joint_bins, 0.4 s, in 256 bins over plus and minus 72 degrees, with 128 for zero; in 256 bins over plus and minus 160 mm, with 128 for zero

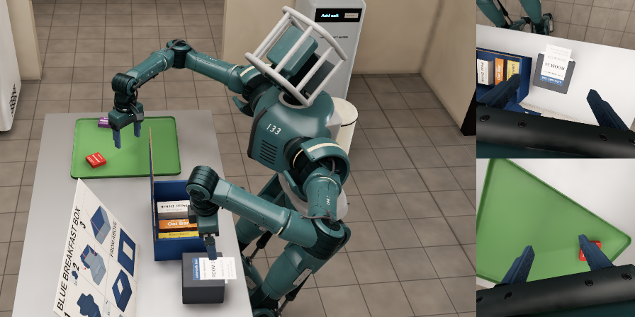R joints 95 54 -88 98 -86 96 -76, 476 -273 956, -1 0 -100, 87 50 0, 74. L joints 115 63 -91 94 -63 114 -158, 399 331 1085, -19 -13 -97, 26 95 -17, 110. Torso joints 341. Base. Camera 782 1298 2171, -32 -71 -63, -93 36 7

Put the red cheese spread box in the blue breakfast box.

125 110 127 83 123 125 119 172 128 128 128 128 128 128 128 255 128 128 128 128
